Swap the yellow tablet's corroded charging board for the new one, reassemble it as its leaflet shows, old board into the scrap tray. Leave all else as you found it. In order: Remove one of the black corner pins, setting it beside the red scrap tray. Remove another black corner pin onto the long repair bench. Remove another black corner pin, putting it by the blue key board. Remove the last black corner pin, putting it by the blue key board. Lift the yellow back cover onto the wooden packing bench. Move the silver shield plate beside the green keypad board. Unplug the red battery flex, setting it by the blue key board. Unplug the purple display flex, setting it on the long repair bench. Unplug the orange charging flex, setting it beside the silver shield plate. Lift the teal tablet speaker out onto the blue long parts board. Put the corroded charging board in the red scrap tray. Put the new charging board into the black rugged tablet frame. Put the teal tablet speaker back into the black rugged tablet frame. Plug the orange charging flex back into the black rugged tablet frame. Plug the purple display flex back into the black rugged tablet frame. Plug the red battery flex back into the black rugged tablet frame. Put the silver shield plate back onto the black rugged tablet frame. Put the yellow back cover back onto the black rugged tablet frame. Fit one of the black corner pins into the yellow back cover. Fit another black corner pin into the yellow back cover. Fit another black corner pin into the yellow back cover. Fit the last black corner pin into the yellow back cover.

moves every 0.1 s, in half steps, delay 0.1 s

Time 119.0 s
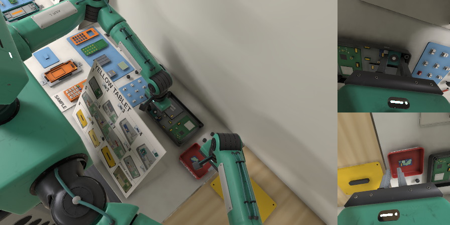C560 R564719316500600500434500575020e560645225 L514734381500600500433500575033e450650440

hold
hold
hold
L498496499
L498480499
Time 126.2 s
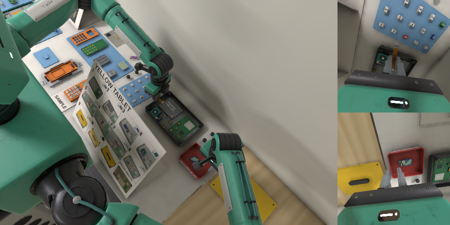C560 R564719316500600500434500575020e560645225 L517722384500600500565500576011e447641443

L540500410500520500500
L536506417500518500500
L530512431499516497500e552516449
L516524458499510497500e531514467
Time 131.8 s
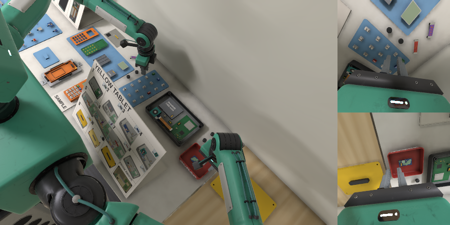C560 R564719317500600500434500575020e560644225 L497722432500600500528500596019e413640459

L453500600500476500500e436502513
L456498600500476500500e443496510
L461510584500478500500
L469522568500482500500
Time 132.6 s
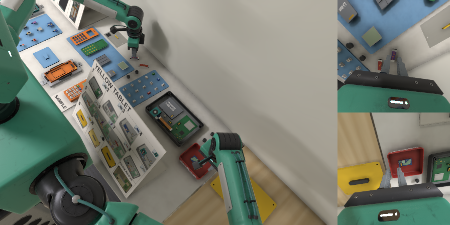C560 R564719317500600500434500575020e560645225 L486731458500600500506500600019e398644462

hold
hold
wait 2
L499500497
hold
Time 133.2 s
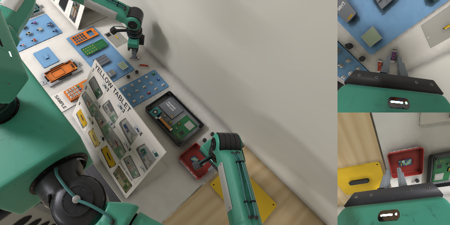C560 R564719317500600500434500575020e560645225 L486731458500600500506500600019e398644462

hold
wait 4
L500510500
L500522500
L498520499
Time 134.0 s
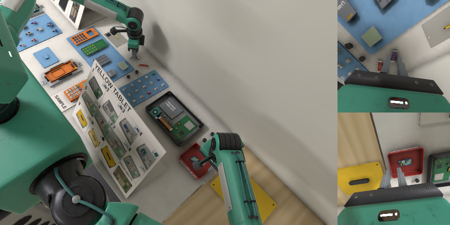C560 R563719317500600500434500575020e560645225 L486732458500600500506500600019e399646462

L498512499
hold
hold
L497498501498500499481
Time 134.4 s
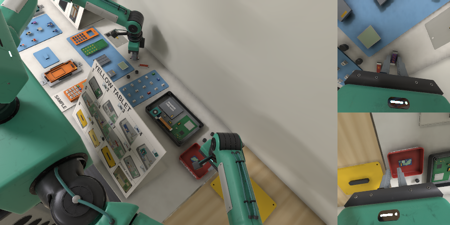C560 R563719317500600500434500575020e560645225 L486735458500600500506500600019e400647462

hold
L498500499500500500500
hold
hold
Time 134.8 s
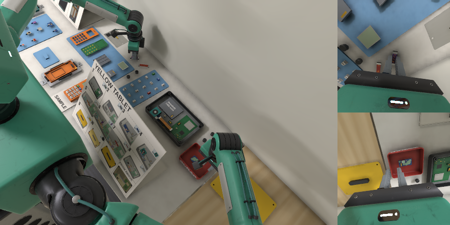C560 R563719317500600500434500575020e560645225 L486735458500600500506500600011e399647462

hold
L498482499
L499462497e497480501
L504444486500498500500e502472501
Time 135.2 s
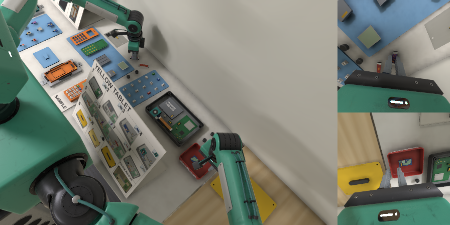C560 R564719317500600500434500575020e560645225 L486731458500600500506500600011e399645462

Re502500504 L511436469500494500500e510470499
L524452444500486500500e525480497
L536470421500480500500e544488494
L541486408500476500500e557492490
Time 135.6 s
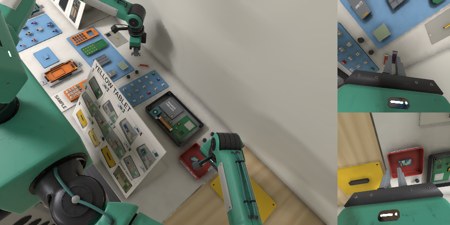C560 R563719317500600500434500575020e560645225 L490722449500600500499500600011e403640461

L541494405500476500500
L540498407500478500500
L540498407500478500500
L540498407498476499500
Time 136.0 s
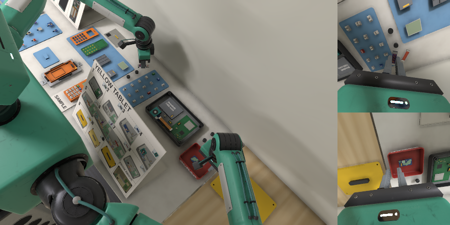C560 R564719317500600500434500575020e560646225 L500721426500600501479499598011e417640458

L539500404498476499500e571502475
L540500407500478500500e577500469
L540498407500478500500e573502467
L540498407498478499500e574508463
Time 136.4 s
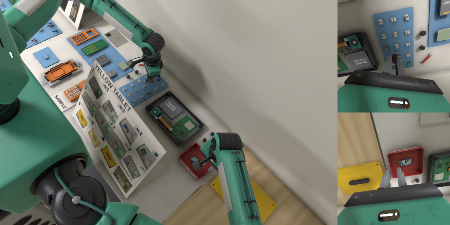C560 R564719317500600500434500575020e560645225 L508721408500600500465499594011e433640451

L540498407498476499500e571508459
L539498409500476500500e572504455
L540498407500478500500
L541494408499478497500
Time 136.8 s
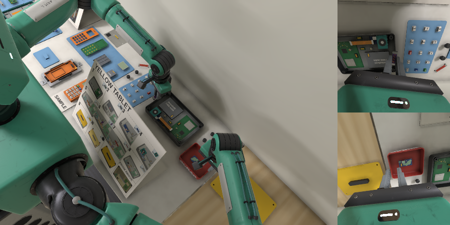C560 R564719317500600500434500575020e560645225 L519721386500600500447500585011e449641441

L536502410498478499500
L532504419500480500500
L528512435501482498500e548510452
L516526458
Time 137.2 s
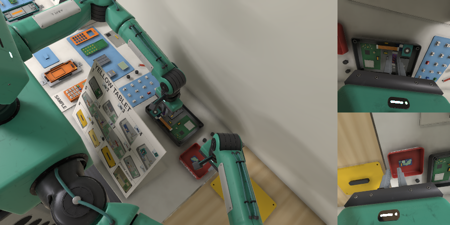C560 R564719317500600500434500575020e560645225 L526722370499600500436499577011e462644430

L505530484
L498520499498500499500
L497506501
hold
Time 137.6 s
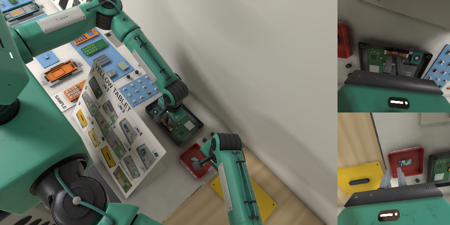C560 R564719317500600500434500575020e560645225 L527727366500600500433500575011e463646428

hold
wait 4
L497498501
hold
L496498502
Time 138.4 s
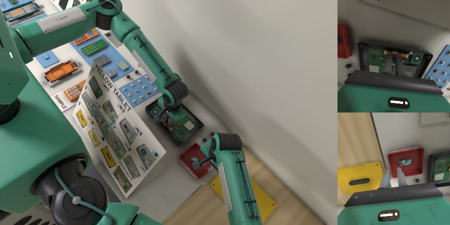C560 R564719317500600500434500575020e560645225 L527727366500600500434500575011e463646428

hold
hold
hold
L497510501
L496522500
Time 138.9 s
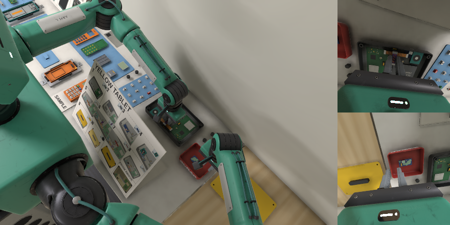C560 R564719317500600500434500575020e560645225 L527727366500600500434500575011e463647428

L496526500
L497520501
L497510501
hold
